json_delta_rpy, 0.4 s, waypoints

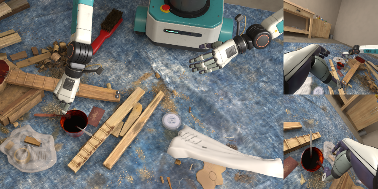R 561 -389 149, -3 -17 -98, 99 -15 -1, 33, tips 15 12 112, 15 84 113, 6 37 87, -9 31 78, -19 32 71. L 395 53 344, -13 -84 -53, -92 30 -24, 93, tips 15 10 122, 21 -103 119, 4 -105 123, -13 -106 119, -28 -102 98. Camera 1445 -65 1551, -57 -4 -82, -14 99 6

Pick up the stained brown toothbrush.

{"right": {"position": {"x": -0.1, "y": -2.6, "z": -23.7}, "rotation": {"roll": -0.1, "pitch": -0.1, "yaw": 0.0}, "grip": 0.15, "thumb": {"thumb_x": 1.4, "thumb_y": 11.9, "thumb_z": -7.8}, "index": {"index_x": 1.5, "index_y": -12.2, "index_z": -8.4}, "middle": {"middle_x": 0.4, "middle_y": 0.2, "middle_z": -0.2}, "ring": {"ring_x": 0.0, "ring_y": 0.0, "ring_z": -0.6}, "little": {"little_x": 0.6, "little_y": 0.3, "little_z": 0.5}}}
